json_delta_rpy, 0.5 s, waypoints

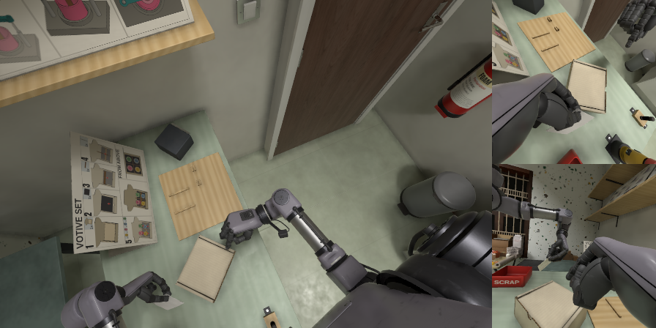R 264 -6 198, -17 73 -66, 54 63 55, 0, tips 21 44 81, 20 47 124, 5 43 74, -11 40 67, -27 38 60. L 260 233 175, -75 -22 -63, -63 52 57, 0, tips 15 -41 124, 21 -53 125, 5 -53 124, -12 -43 56, -28 -40 51. Base. Camera 205 -33 990, 29 -22 -93, -60 -80 0

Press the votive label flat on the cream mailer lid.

{"right": {"position": {"x": 0.0, "y": -0.8, "z": 0.2}, "thumb": {"thumb_x": 0.0, "thumb_y": 0.1, "thumb_z": 0.1}, "index": {"index_x": -0.1, "index_y": 0.2, "index_z": 0.2}, "middle": {"middle_x": 0.0, "middle_y": -0.2, "middle_z": 0.3}, "ring": {"ring_x": 0.1, "ring_y": 0.0, "ring_z": -0.1}, "little": {"little_x": 0.3, "little_y": -0.7, "little_z": 0.3}}, "left": {"position": {"x": -0.5, "y": -0.5, "z": -0.2}, "rotation": {"roll": 0.1, "pitch": 0.1, "yaw": -0.1}, "thumb": {"thumb_x": 1.0, "thumb_y": -7.2, "thumb_z": -2.3}, "index": {"index_x": -1.0, "index_y": 6.4, "index_z": -2.7}, "middle": {"middle_x": 0.0, "middle_y": 3.5, "middle_z": -2.1}, "ring": {"ring_x": 0.1, "ring_y": 0.0, "ring_z": -0.1}, "little": {"little_x": 0.4, "little_y": 0.8, "little_z": 0.5}}, "base": {"forward": -26.3, "left": 11.4, "turn_left": 12.3}}
